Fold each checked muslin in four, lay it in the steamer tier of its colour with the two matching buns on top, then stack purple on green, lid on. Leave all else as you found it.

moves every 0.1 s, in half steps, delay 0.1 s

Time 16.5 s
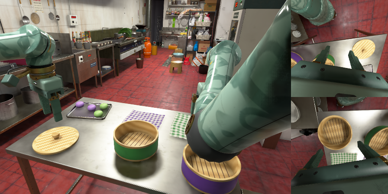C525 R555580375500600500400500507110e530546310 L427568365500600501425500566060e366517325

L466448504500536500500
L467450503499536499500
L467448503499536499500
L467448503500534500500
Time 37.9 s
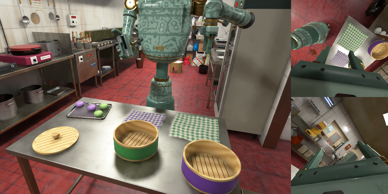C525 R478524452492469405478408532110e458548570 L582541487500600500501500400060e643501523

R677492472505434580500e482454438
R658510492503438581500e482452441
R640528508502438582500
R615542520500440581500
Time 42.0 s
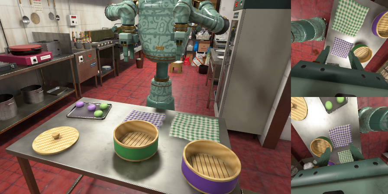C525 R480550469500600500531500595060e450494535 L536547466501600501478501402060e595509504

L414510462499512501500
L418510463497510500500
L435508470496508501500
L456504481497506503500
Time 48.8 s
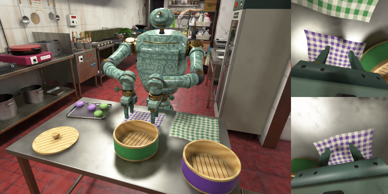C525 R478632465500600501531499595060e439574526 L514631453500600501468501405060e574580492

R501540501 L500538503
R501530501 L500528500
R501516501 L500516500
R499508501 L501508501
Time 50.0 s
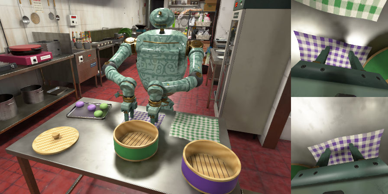C525 R479638465500600500531500595059e441577527 L513637453500600499468499405060e574583493

hold
R500506500500502500490 L501506501501500499490
R501506501500502500490 L503506500501500499490
R501506501501500499490 L504506499503500500490
R503506500501500499490 L506506500503500500490
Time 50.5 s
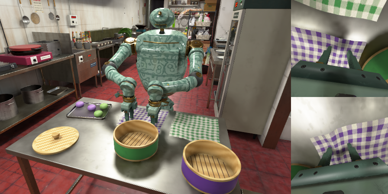C525 R479638465500600500532500595045e441577527 L513637453500600499468499405045e574583493

R503506500500500500490 L506506500501500499490
R503506500500500500490 L506506500501500499490
R503506500500500500490 L504506502501500499490
R503506500500500500490 L503508500501500499490
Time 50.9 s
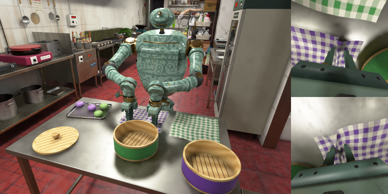C525 R479638465500600500532500595021e441577527 L514637453500600500468500405025e574583493

R501506501501500499490 L503506500501500499490
R500506500501500499490 L503506500501500499490
R500506500500500500495 L501508501500500500492
R499506501500500500495 L501508501500500500495
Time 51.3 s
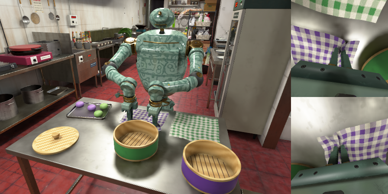C525 R480638465501600500532500595003e442577527 L514637453500600500468500405005e574583493

hold
hold
hold
R497486497501500501500 L502486496501500499500
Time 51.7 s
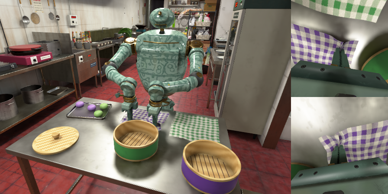C525 R480638465501600500532500595002e441578527 L514637453499600500468499405003e574583493

R496464493 L500464492
R495440486501502501500 L498440486501500499495
R492428483 L494428481
R489420473 L490420471
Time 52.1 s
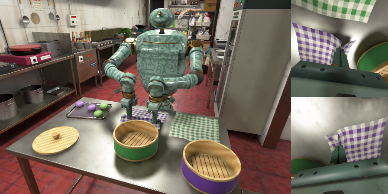C525 R478627462500600501532500595002e442571524 L513626450500600501468501405002e572576491

R486422464 L489422464
R486450458 L485448460
R488484463497500503500 L488484463497500500500
R495516488487500506500 L496516487486500502500
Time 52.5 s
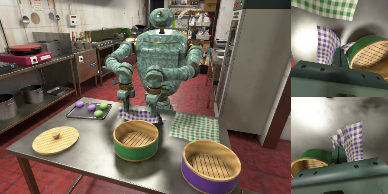C525 R476616453499600500532500595002e448564520 L511615441500600501468501405002e563566490

R505534517476500509500 L506536516474500507500
R512542540471500510500 L515542540471500510500
R517540552470500511500 L520540552470500511500
R517538555470500511500 L520538555471500510500
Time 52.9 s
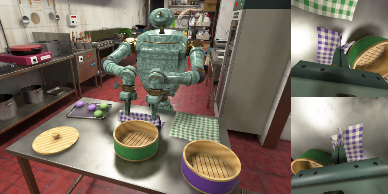C525 R478624460492598480532522592002e436571527 L513623448494598480469479407002e581579491

R519534553474500510500 L519536553473500509500
R517530549477500507500 L517534552477500507500
R515530546480498508500 L516532548480500508500
R512528540484498506500 L514526542484500506500
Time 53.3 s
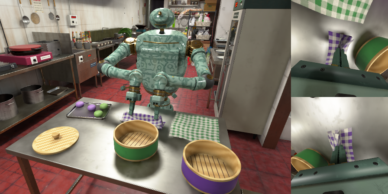C525 R481631470487591462529541587002e429578534 L516630458488592462471460413002e593588495

R511524533488500505520 L511522533486500505520
R509514522493500504500 L508516520
L504506510
hold
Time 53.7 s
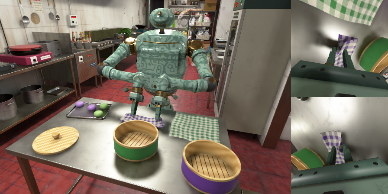C525 R483634475484588456528547584022e428581536 L518633463486589456472454416022e597592498

R499500501
R505500514504500499500 L504500513504502499500
R511500530509500498500 L511500530509500498500
R515496543513500496500 L515496543512500495500
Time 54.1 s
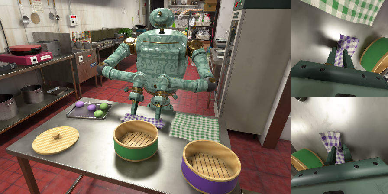C525 R484634478485590459528544585022e428581536 L519633466486590459471457414022e598592498

R516490548516502494500 L516490548516500494500
R508468536524502491500 L511468533524500491500
R501444518530500489538 L504446513530498489538
R491444514526500490500 L496446501526490493500
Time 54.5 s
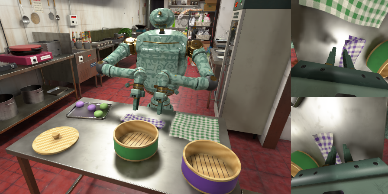C525 R486628486491596474531527591034e427575534 L521627473492596474469473409031e597586494

R481458517516498494500 L490460498517480498500
R471472524509498498500 L486476496510470499500
R465480529507498499500 L485486495506466500500
R463484531506500497500 L485492495504464502500
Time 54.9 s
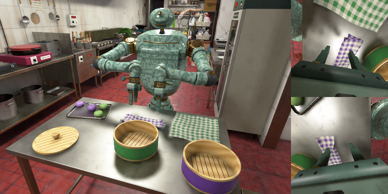C525 R480621490494598483530518593060e421570537 L519621472497598483488482402060e591579491

R462484532506500497500 L485492495504464502500
R462484532504498499500 L483492496504464502500
R462484532504498499500 L483492496503464503500
R463486534506498500500 L483492496503466503500
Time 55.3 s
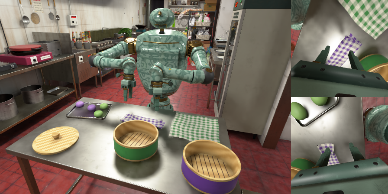C525 R471618497495599486530515594060e412567544 L515620471500599485516485402060e586575489

R463486534506500500500 L485492495504466502500e477492499
R462486532504500499500 L485494495506464503500
R462484532506498497500 L483492496506464503500
R462484532 L483492496504466502500
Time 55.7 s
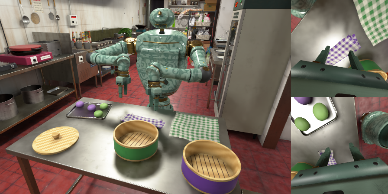C525 R463615504496599490529511595060e406564552 L511619470501599489541490410060e581573489

R462484532504498499500 L483492496504464502500
R462486532506498500500 L482492495503464503500
R462486532507500499500 L482492495503466503500
R462484532506500497500 L485492495504466502500
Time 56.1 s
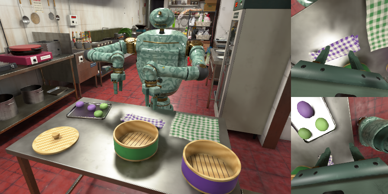C525 R454612511497600493528507596060e400561562 L507617469502600493564493424060e577569488

R463484534504498499500 L483492496504464502500
R463484534504498499500 L483492496504464502500
R462486532506498500500 L483492496504466502500
R462486532506498500500 L483492496503466503500
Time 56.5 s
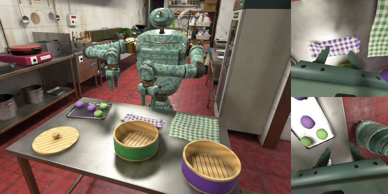C525 R446608518498600497527504596060e396558572 L504616468502600497582496443060e572566488

R462486532504500499500 L483494496503464503500
R465486529504500499500 L485494495504468502500
R468486527504498499500 L486492496504472502500
R481490517 L490494498501482501500
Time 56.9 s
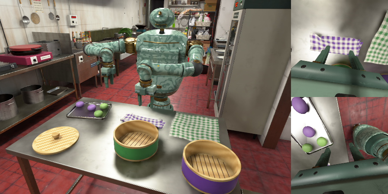C525 R437605524499600500526500597060e393555582 L500614467501600500594499465060e568564488

hold
hold
R500500500 L501500501501500501500
R500500500500500500470 L501500501501500501470
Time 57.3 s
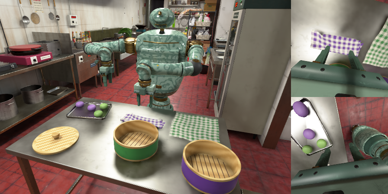C525 R437605525499600500526500597060e393555583 L500614466501600501595500468060e568563488

R510504491 L506500500500510500500
R524508476 L511502501500520500500
R533510465 L514504501500528500500e511518501
R536510459 L516504499500534500500
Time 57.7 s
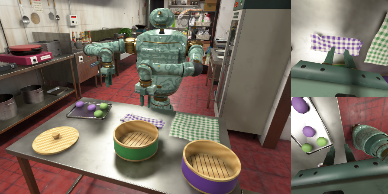C525 R440606521500600500526500597030e394556579 L501615467501600501591500459030e569564488

R539510459 L517504501500538500500
R540512458500498500500 L518504502500538500500
R540512458 L517504501500536500500
R539512457 L517504501501536501500
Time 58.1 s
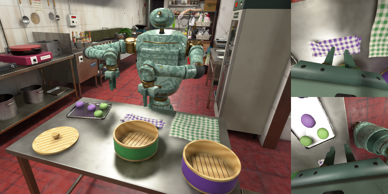C525 R450609511499600501525499597030e399559563 L505616466501600500574500433030e573568488

R537512458 L517504501501536501500
R539512459 L517504501499536501500
R539512459 L515504502499534501500
R540512458 L515504502500536500500
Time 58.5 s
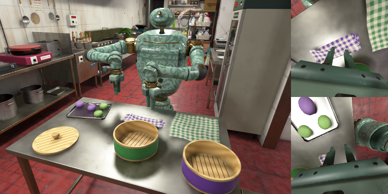C525 R458612502499600501525499597030e406561552 L509617467500600500553500415030e577571488

R540512458499498499500 L517504501500536500500
R539510459 L517504501500534500500
R539510459 L517504501500534500500
R539512457 L517504501500536500500
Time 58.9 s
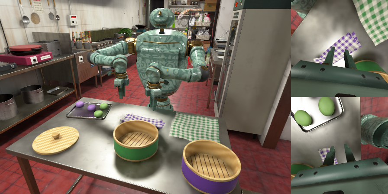C525 R467615493500600501524499597030e413563542 L512618466500600500529500404030e581573489

R539512457e541518462 L517504501500536500500
R539512459 L517504501500536500500
R539512459 L515504502500536500500
R539512459 L515504502501536501500e511518506
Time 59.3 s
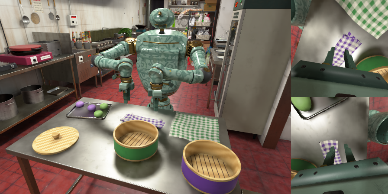C525 R475618483500600501524499597030e423566534 L516619467500600500501500400030e584576489

R534514463499498499500 L515506502501534501500
R530518467 L514512501500534500500
R522534477 L508528500500524500500
R513554485499500501500 L506548503500510500500
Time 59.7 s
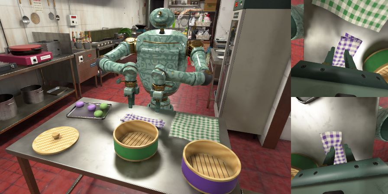C525 R482623476500600501523499597030e432570529 L519623467499600501478500403030e586580491

R507558493 L504552502
R503550497 L501548501
R500540500 L499540501
R500536503497500500490 L499538501500500500490
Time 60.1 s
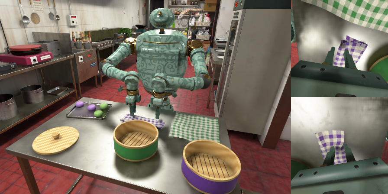C525 R483634475500600501523499597030e435576530 L519634467500600501477500403030e586587494

R499524499 L500524497
R499508493500500500490 L499508496500500500488
R499500493 L499498493
R499500493500500500495 L498498491499500501495
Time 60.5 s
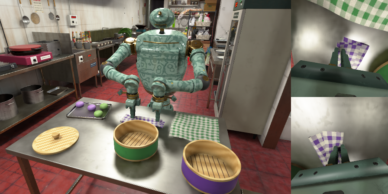C525 R483637474500600501523499597010e436578530 L519637466500600501477501403010e585588495

R498500491500500500495 L498498491499500501490
R496502493 L498500491
R497502494
R499500499
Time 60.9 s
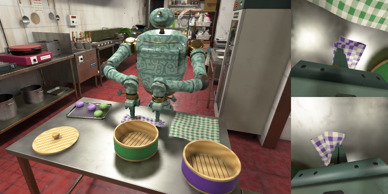C525 R482637472500600501523499597002e437578529 L518637464499600500477500403000e584588495

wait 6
L500498500
L501496501500500500536
L502492509499500499500
L505488517
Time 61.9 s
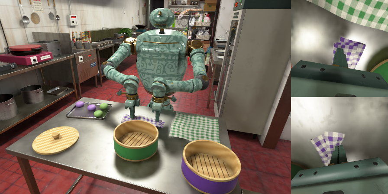C525 R482637472500600501523499597002e437578529 L518636464499600500477500403019e584588495

L506490527
L506494530
L505500520501498499500
L502506509
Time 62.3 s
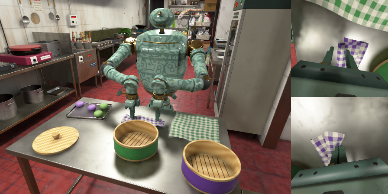C525 R482637472500600501523499597002e437578529 L520635469500600499477499403036e587588495

L501508501
L500508500
L500506500
L499504501
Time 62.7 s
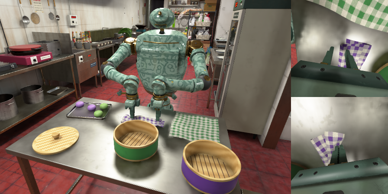C525 R482637472500600501523499597002e437578529 L520637470500600500478500403036e587589495

L500504500
L500504500500500500488
L499504496
L498504489500502500488
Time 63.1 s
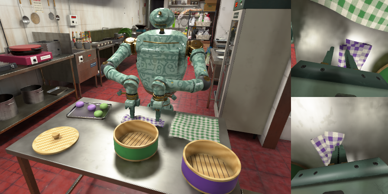C525 R482637472500600501523499597002e437578529 L520637469500600500478500403024e587589495

L498504486
L499504487500500500494
L499504487500500500494
L498504489500500500495
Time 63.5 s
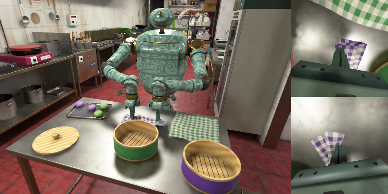C525 R482637472500600501523499597002e437578529 L519637467500600500477500403002e585588495

hold
L500504497
hold
hold
hold
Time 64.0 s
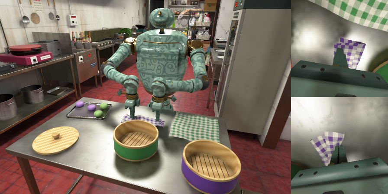C525 R482637472500600501523499597002e437578529 L519637465500600500477500403000e585588495

R500500500 L500496500
R500498500499500501500 L501492501
R500494500 L504494510
R500490500 L503498519
R500486500 L502504514
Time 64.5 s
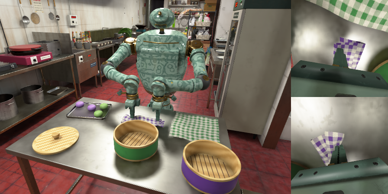C525 R482637472499600500523500597002e437577529 L519636467500600500477500403000e586588495

R501486501 L503508506501500499500
R501490504 L503506503
R502496509 L502502509
R503496516 L505502517
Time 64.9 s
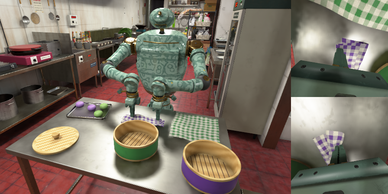C525 R482634473499600500523500597002e436576529 L519637468500600500477500403000e586588495

R505494523 L507502523
R506492527 L507502526
R508492530 L507502531
R507492531 L508502533
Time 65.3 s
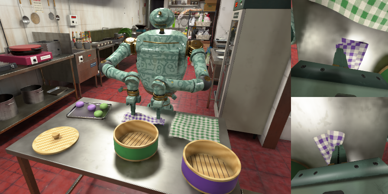C525 R483633478499600500523501597002e433576531 L520637473500600500477500403000e589589495

R507492531 L510500534
R508492530 L508500533
R509492527 L507502529
R506492522 L506502522
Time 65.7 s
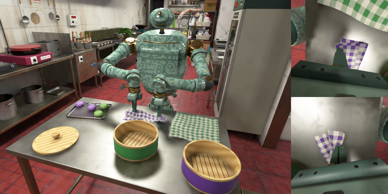C525 R485632484500600500523501597002e430575532 L522637479500600500477500403000e592589496

R503494516 L505500517
hold
hold
hold
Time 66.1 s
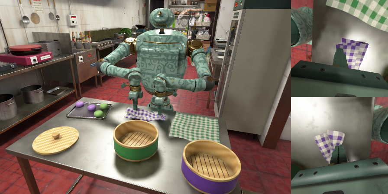C525 R486631487500600500523500597002e429574532 L523637482500600500477500403000e593590496

hold
R499488501501500499500 L501490504
R499476501 L502478509500500500540
R499468501 L502472511500500500540
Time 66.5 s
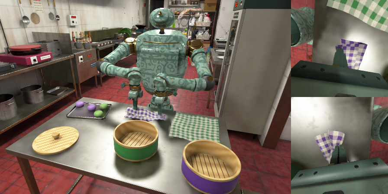C525 R485628487500600500523500597002e428573532 L523635483500600500477500403003e594588495

R497466503 L502472514500500500540
R497466503 L502474514500500500516
R497470503 L504480513e503494497
R499482501 L502488509
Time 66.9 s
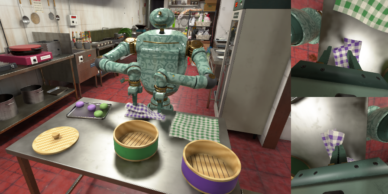C525 R485622487500600500523500597002e427568532 L523630486500600500477500403050e595585494

hold
hold
hold
hold
L488500505493496507486
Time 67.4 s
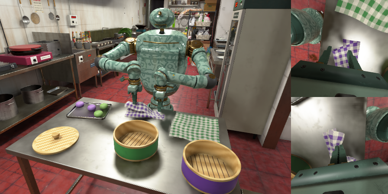C525 R485621487500600500523500597002e427568531 L523629486500600500477500403050e595585494

L477500507484492515500
L471500510479490519500
L468502510479488522500
L466500510478488523500
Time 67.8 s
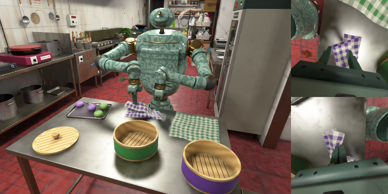C525 R485621487500600500523500597002e427568531 L518630488488598486485485402036e595590497

L467498511476488521500
L467498511476490521500
L467500511478490523500
L471502510479490522500
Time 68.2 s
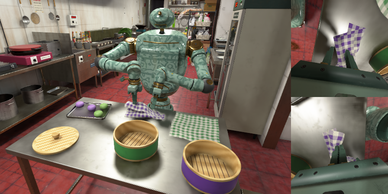C525 R485621487500600500523500597002e427568531 L510629490474591468498466406036e594597501

L477506507481490517500
L484516501488494511500
L495522494
L501518486
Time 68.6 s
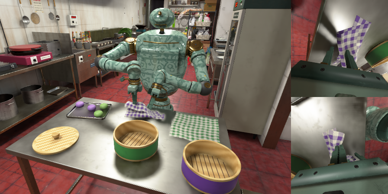C525 R485621487500600500523500597002e427568531 L507633490468585459505458409036e594601504

L502506479
L503500476
L502500479500500500488
L502502493
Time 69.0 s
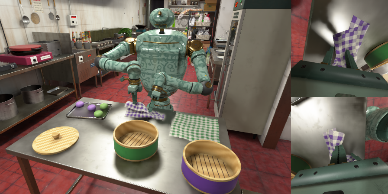C525 R485621487500600500523500597002e427568531 L507634485468585459505458409025e595600504

L501504507500500500490
L499506514500500500490
L499504514500500500492
L498504513500500500493
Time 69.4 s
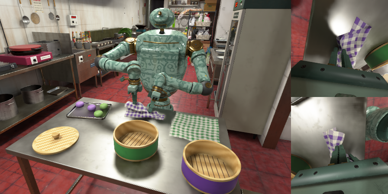C525 R485621487500600500523500597002e427568531 L507635487468585459505458409004e595601505

L499504511500500500495
L500502508
hold
hold
